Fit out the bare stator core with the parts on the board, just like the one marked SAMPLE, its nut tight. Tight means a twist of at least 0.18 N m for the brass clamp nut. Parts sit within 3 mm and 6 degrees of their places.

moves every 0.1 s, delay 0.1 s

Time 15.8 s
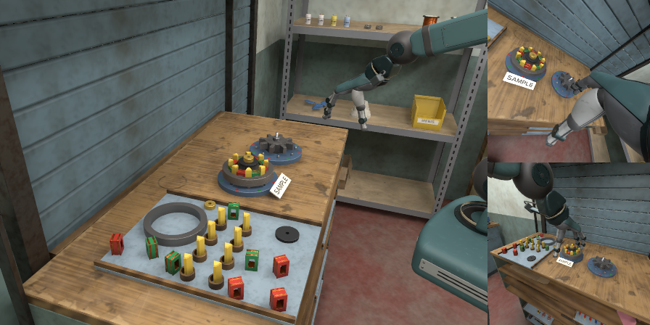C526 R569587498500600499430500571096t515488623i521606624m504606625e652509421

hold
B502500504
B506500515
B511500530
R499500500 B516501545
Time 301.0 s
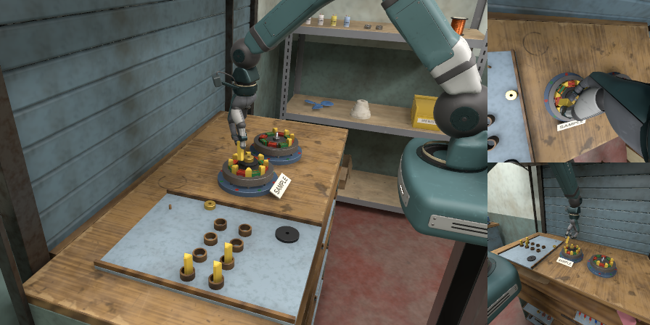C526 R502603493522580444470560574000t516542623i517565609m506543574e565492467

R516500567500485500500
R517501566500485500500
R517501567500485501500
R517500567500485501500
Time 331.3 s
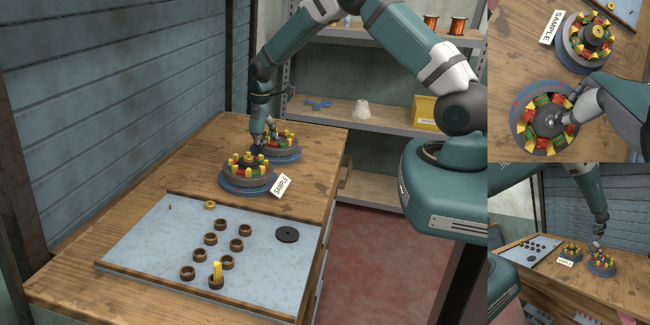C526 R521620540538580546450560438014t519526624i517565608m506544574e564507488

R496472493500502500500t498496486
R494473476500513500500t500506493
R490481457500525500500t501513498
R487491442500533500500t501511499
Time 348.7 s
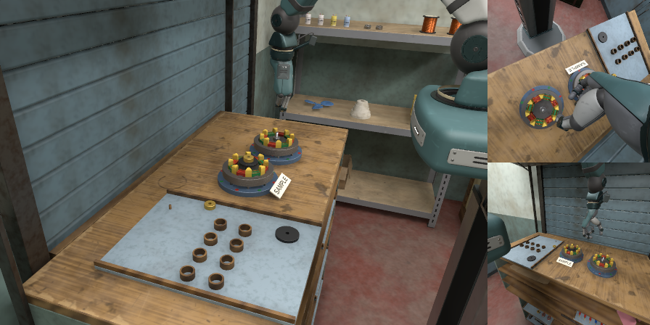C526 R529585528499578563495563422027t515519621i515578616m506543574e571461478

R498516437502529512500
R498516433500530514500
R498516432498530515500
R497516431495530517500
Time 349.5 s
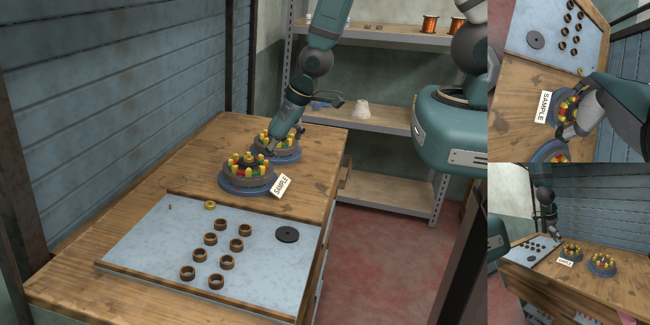C526 R529599475517586548418539458041t515508617i515585618m506543574e566457457

R498517431480526509500
R498520434479525506500
R499524440480522505500
R500533458485514511500
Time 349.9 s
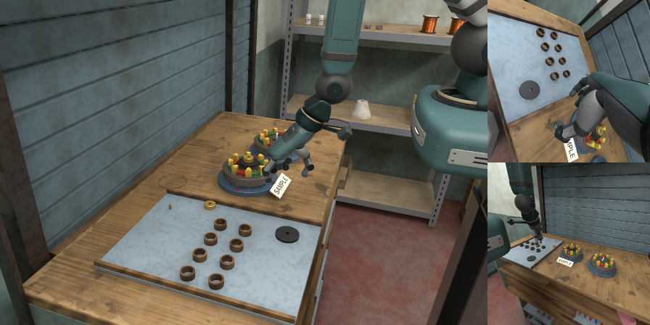C526 R529606447516597516403518486041t516509617i515585618m506543574e557462446

R501540477492506516500
R502536490496502512500
R501525496
R501513499
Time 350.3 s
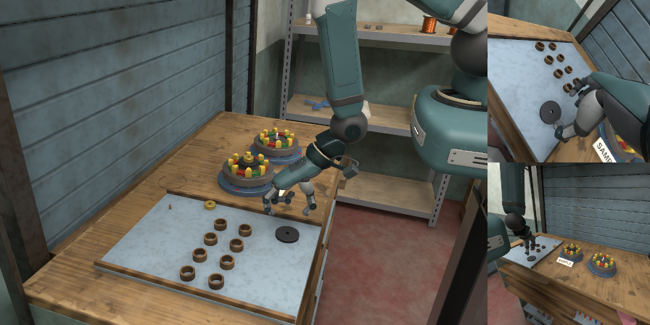C526 R528621435501600500400501498041t516509617i515585618m506543574e540481439

hold
R500501500
hold
hold
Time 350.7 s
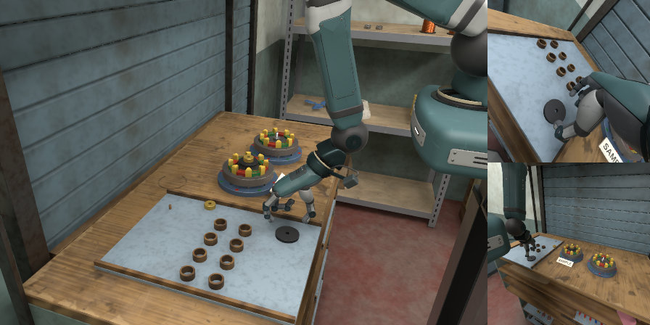C526 R529624435500600500400500498041t516509617i515585618m506543574e538485439

R500507500
R500513499
R500518499
R500518499
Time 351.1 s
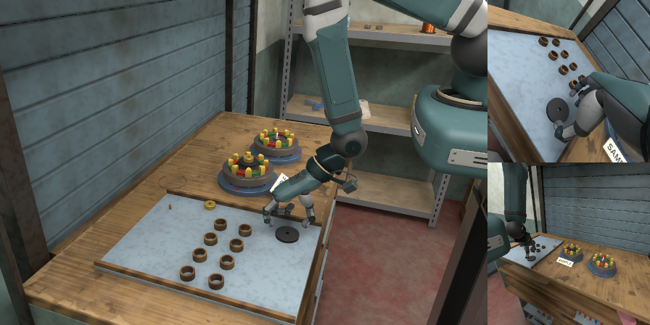C526 R529628435500600500400500498041t516509617i515585618m506543574e536489439

R501515500
R500510500
R500505500
hold
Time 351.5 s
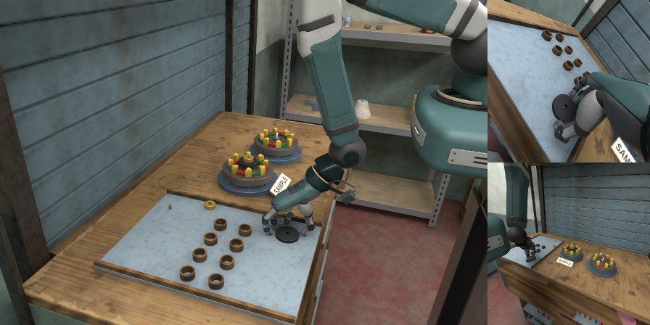C526 R529633434500600500400500498041t516509617i515585618m506543574e533495438

R500503500
hold
Rt500503496i500495492
R500504500t500505492
R499504500i500495493
R500503500t501504494i501495496
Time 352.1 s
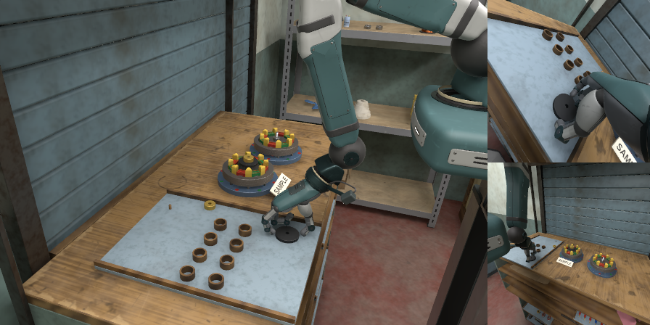C526 R529634434501600500400501498035t515511613i515581612m506543574e533496438

Rt501504497i501495498
R500501500t501506498
Rt500502500i500500501
Rt499503500i500498500m500500498
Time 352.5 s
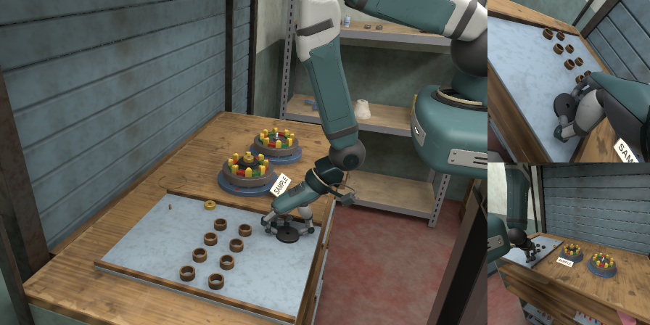C526 R529635434500600500400500498029t516516607i516577608m506543574e533497438

Rm500500497
Ri500497499m500500497
Rm500500497
Rm500500497
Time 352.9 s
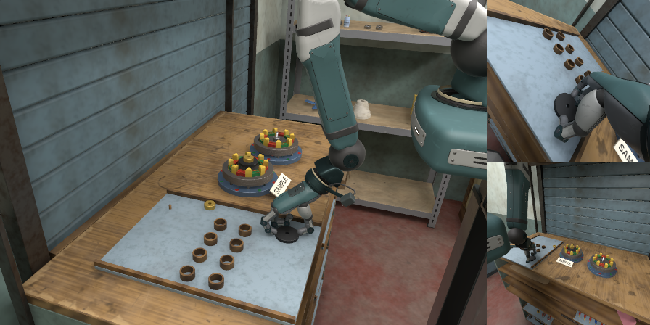C526 R529635434500600500400500498029t515516608i516577608m506543571e533497438

Rt500503500
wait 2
R500497500
R500493500
R500492500t501504499i501497499
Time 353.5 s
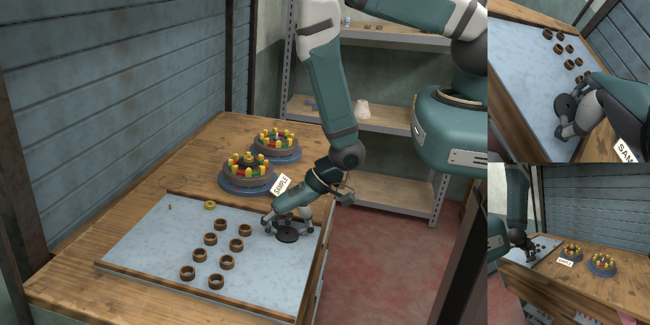C526 R529634434500600500400500498029t515516608i516577608m507543569e533496438

R500490500t501505498i501496498m500501499
R501485500m500501498
R500479500t500506498i500495498
R499469501500500496500t500507498i500492498m500500498
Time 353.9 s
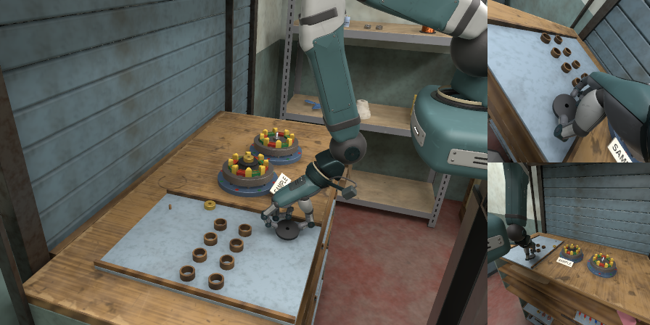C526 R529629434500600500400500498029t516517607i516577608m506544568e535491438

R499462503501500493500t500508498i501491498m500500498
R500463515501503491500m500500497
R499471530501508490500
R499484545501512494500
